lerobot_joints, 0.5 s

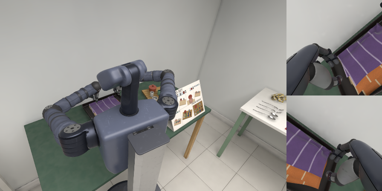R joints 92 41 -107 90 -122 48 -123, 654 -180 954, 4 0 -100, 99 16 4, 30, tips 15 24 124, 23 69 125, 6 69 125, -10 40 66, -21 39 60. L joints 73 16 -79 86 37 -82 72, 625 12 955, 2 0 -100, -100 -6 -2, 29, tips 15 -25 125, 24 -69 126, 6 -69 125, -10 -40 66, -21 -39 60. Torso joints 720. Base. Camera -401 223 1760, 68 -43 -59, -49 -87 7
{"right_j1.pos": 92.4, "right_j2.pos": 40.5, "right_j3.pos": -106.8, "right_j4.pos": 90.0, "right_j5.pos": -121.6, "right_j6.pos": 47.7, "right_j7.pos": -123.4, "right_grip.pos": 31, "right_thumb_x.pos": 15.0, "right_thumb_y.pos": 24.3, "right_thumb_z.pos": 124.3, "right_index_x.pos": 23.3, "right_index_y.pos": 69.4, "right_index_z.pos": 125.3, "right_middle_x.pos": 6.4, "right_middle_y.pos": 69.0, "right_middle_z.pos": 125.3, "right_ring_x.pos": -9.8, "right_ring_y.pos": 40.1, "right_ring_z.pos": 65.8, "right_little_x.pos": -21.3, "right_little_y.pos": 39.4, "right_little_z.pos": 59.5, "left_j1.pos": 73.0, "left_j2.pos": 16.4, "left_j3.pos": -79.4, "left_j4.pos": 86.1, "left_j5.pos": 36.9, "left_j6.pos": -81.8, "left_j7.pos": 72.2, "left_grip.pos": 30, "left_thumb_x.pos": 14.6, "left_thumb_y.pos": -24.8, "left_thumb_z.pos": 124.7, "left_index_x.pos": 23.9, "left_index_y.pos": -68.8, "left_index_z.pos": 125.7, "left_middle_x.pos": 6.5, "left_middle_y.pos": -69.0, "left_middle_z.pos": 125.2, "left_ring_x.pos": -9.8, "left_ring_y.pos": -40.1, "left_ring_z.pos": 65.9, "left_little_x.pos": -21.3, "left_little_y.pos": -39.4, "left_little_z.pos": 59.9, "t1.pos": 720.1, "forward.pos": 0.0, "left.pos": 0.0, "turn_left.pos": 0.0}

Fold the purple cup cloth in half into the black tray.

{"right_j1.pos": 92.9, "right_j2.pos": 42.0, "right_j3.pos": -106.8, "right_j4.pos": 92.9, "right_j5.pos": -122.1, "right_j6.pos": 48.8, "right_j7.pos": -122.5, "right_grip.pos": 31, "right_thumb_x.pos": 15.3, "right_thumb_y.pos": 24.2, "right_thumb_z.pos": 124.1, "right_index_x.pos": 23.2, "right_index_y.pos": 70.1, "right_index_z.pos": 124.7, "right_middle_x.pos": 6.4, "right_middle_y.pos": 68.8, "right_middle_z.pos": 125.3, "right_ring_x.pos": -9.9, "right_ring_y.pos": 40.0, "right_ring_z.pos": 65.8, "right_little_x.pos": -21.1, "right_little_y.pos": 39.4, "right_little_z.pos": 59.6, "left_j1.pos": 73.5, "left_j2.pos": 17.0, "left_j3.pos": -80.0, "left_j4.pos": 88.8, "left_j5.pos": 37.5, "left_j6.pos": -83.4, "left_j7.pos": 73.8, "left_grip.pos": 31, "left_thumb_x.pos": 14.6, "left_thumb_y.pos": -24.9, "left_thumb_z.pos": 124.7, "left_index_x.pos": 23.9, "left_index_y.pos": -68.8, "left_index_z.pos": 125.7, "left_middle_x.pos": 6.3, "left_middle_y.pos": -69.8, "left_middle_z.pos": 125.4, "left_ring_x.pos": -9.8, "left_ring_y.pos": -40.0, "left_ring_z.pos": 65.9, "left_little_x.pos": -21.1, "left_little_y.pos": -39.4, "left_little_z.pos": 60.0, "t1.pos": 720.9, "forward.pos": 0.0, "left.pos": 0.0, "turn_left.pos": 0.0}
